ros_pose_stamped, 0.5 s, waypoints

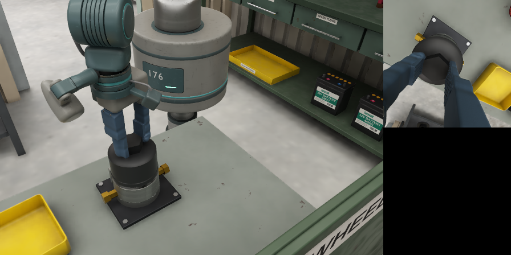R 613 138 146, 0 0 -100, 96 -29 0, 38. Base. Camera 998 423 567, -73 -28 -62, -36 93 1
pose: {position: {x: 0.6133, y: 0.1375, z: 0.1461}, orientation: {x: 0.804, y: 0.594, z: 0.000, w: 0.000}}
gripper: {position: 0.0381}
base: {forward: 0.0000, left: 0.0000, turn_left: 0.000}

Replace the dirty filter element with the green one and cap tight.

pose: {position: {x: 0.6082, y: 0.1557, z: 0.1469}, orientation: {x: 0.412, y: 0.911, z: -0.002, w: -0.006}}
gripper: {position: 0.0000}
